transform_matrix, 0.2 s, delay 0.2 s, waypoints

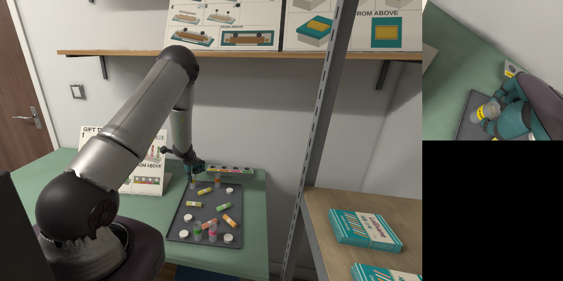R 631 6 63, 0 0 -100, 100 -9 0, 12, tips 15 29 125, 15 68 125, 6 44 74, -10 40 66, -21 39 60. Base. Camera -158 -270 612, 89 21 -40, 23 -97 1
matrix: 0.093 0.996 0.003 0.631 0.996 -0.093 0.002 0.006 0.002 0.003 -1.000 0.063; gripper: 0.012; thumb: 0.015 0.029 0.125; index: 0.015 0.068 0.125; middle: 0.006 0.044 0.074; ring: -0.010 0.040 0.066; little: -0.021 0.039 0.060
base: 0.000 0.000 0.000

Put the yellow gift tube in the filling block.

matrix: 0.086 0.996 -0.004 0.632 0.996 -0.086 0.004 0.006 0.004 -0.004 -1.000 0.063; gripper: 0.000; thumb: 0.015 0.034 0.123; index: 0.015 0.062 0.124; middle: 0.007 0.044 0.070; ring: -0.010 0.040 0.062; little: -0.020 0.039 0.056
base: 0.000 -0.001 0.000
